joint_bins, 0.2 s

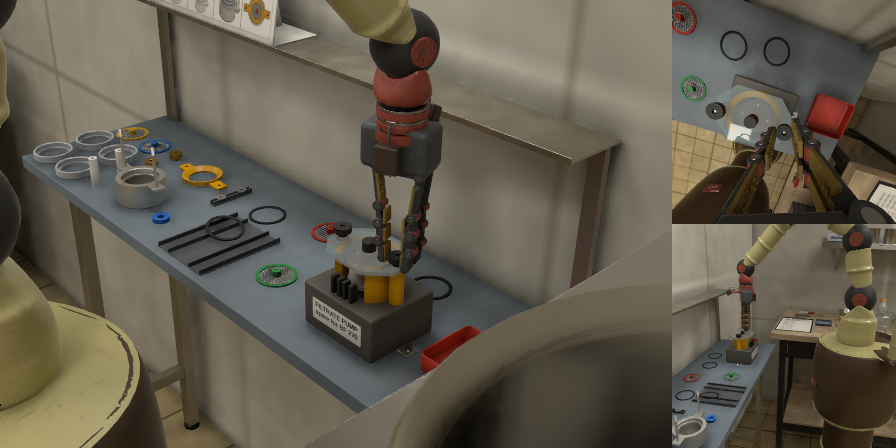R joints 31 11 28 99 0 42 149, 480 -272 152, 0 0 -100, 0 -100 0, 24. Torso joints 261. Camera -467 -687 748, 78 41 -48, 47 -88 0

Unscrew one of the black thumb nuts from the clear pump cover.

128 128 128 128 128 129 36 42 128
